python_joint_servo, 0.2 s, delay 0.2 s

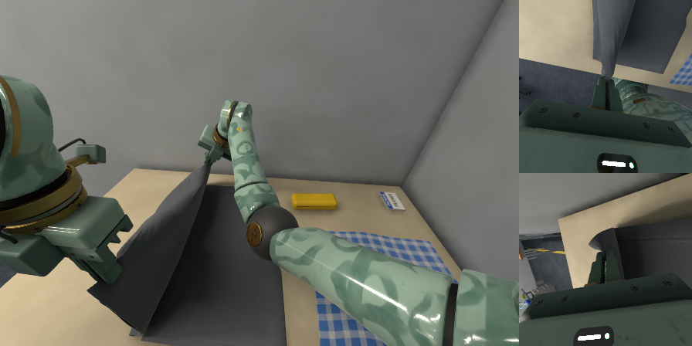R joints 75 -18 23 62 137 108 168, 747 -127 952, 51 32 -80, -33 -78 -53, 5. L joints 111 29 -76 118 150 -128 104, 403 87 1029, 1 -1 -100, -54 -84 0, 4. Torso joints 240. Base. Head -26 35. Camera 188 -38 1290, 73 -35 -58, -44 -90 0
right.servo_j([1.315, -0.317, 0.408, 1.074, 2.393, 1.892, 2.940])
right.gripper.move(0.005)
left.servo_j([1.933, 0.508, -1.321, 2.053, 2.624, -2.228, 1.808])
left.gripper.move(0.004)
torso.move(0.240)
base.move(0.000, 0.000, 0.000)
head.move(-0.450, 0.619)

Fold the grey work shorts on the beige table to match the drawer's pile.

right.servo_j([1.217, -0.301, 0.428, 1.199, 2.413, 1.934, 2.896])
right.gripper.move(0.006)
left.servo_j([1.843, 0.369, -1.347, 2.101, 2.489, -2.166, 1.934])
left.gripper.move(0.006)
